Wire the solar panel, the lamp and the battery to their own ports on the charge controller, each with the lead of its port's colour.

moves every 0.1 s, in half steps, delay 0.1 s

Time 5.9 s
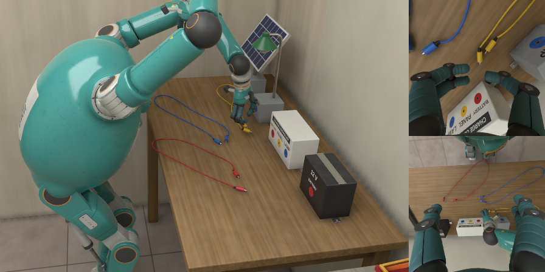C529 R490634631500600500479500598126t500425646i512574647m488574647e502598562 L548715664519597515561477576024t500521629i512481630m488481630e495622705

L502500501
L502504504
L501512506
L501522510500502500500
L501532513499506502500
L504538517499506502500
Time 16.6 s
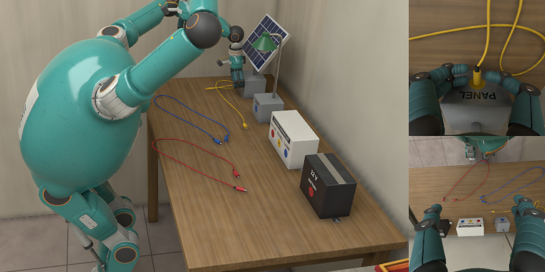C529 R491634631500600500479500598126t500425646i512574647m488574647e502598562 L544722753508600501481500598026t500522629i512479631m488479630e470636752

L456458491
L428452482500504500500
L427460451502524501500
L444476417505546503500e465470506
L480490390508564503500
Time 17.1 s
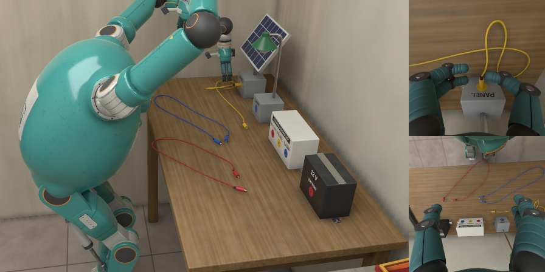C529 R490634631500600500479500598126t500425646i512574647m488574647e502598562 L530711745508600502493499600026t500522629i512479631m488479630e457629758

L514498378511574502500
L535504375510580499500
L540508378509580497500e572492447
L542508379508580495500
L545508379509580494500
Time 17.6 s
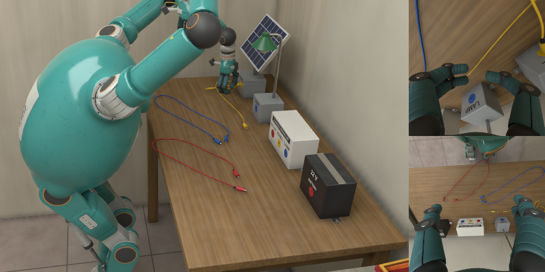C529 R491634631500600500479500598126t500425646i512574647m488574647e502598562 L535712713511599505559489580026t500522629i512479631m488479630e469625749

L543510381507578493500
L542512382505574492500
L539524394503562492500e555520440
L534536410502544494500e550522441
L523536439499524497500
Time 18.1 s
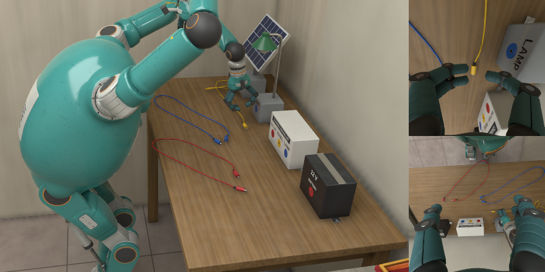C529 R491634631500600500479500598126t500425646i512574647m488574647e502598562 L547716683519598500594482528026t500522629i512479631m488479630e486629733

L513528465
L504518486
L501506498501500498500
hold
L500498500
